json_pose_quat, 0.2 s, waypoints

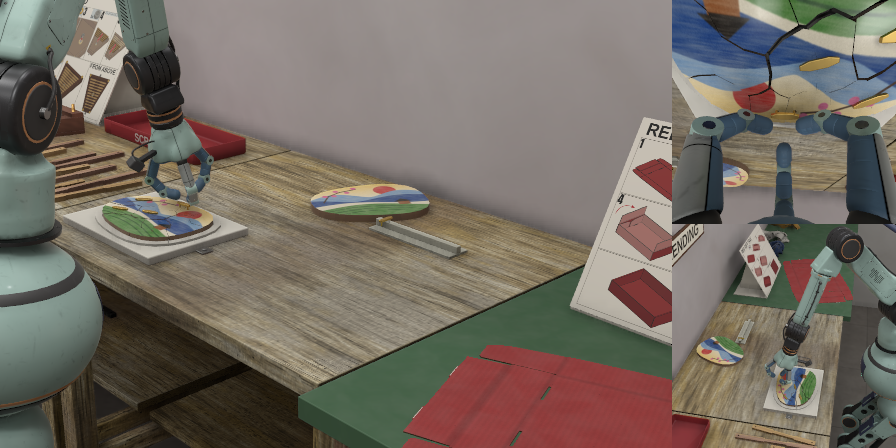R 390 224 45, 25 2 -97, 32 94 10, 29, tips 0 -22 132, 20 11 132, -20 11 132. Base. Camera -548 -1307 660, 60 72 -35, 77 -64 1
{"arm": {"position": [0.390, 0.224, 0.045], "rotation": [0.124, 0.165, 0.978, 0.029], "gripper": 0.029, "thumb": [0.000, -0.022, 0.132], "index": [0.020, 0.011, 0.132], "middle": [-0.020, 0.011, 0.132]}, "base": [0.000, 0.000, 0.000]}

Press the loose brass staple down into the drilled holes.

{"arm": {"position": [0.389, 0.225, 0.044], "rotation": [0.122, 0.162, 0.979, 0.034], "gripper": 0.023, "thumb": [0.000, -0.020, 0.132], "index": [0.016, 0.009, 0.132], "middle": [-0.016, 0.009, 0.132]}}
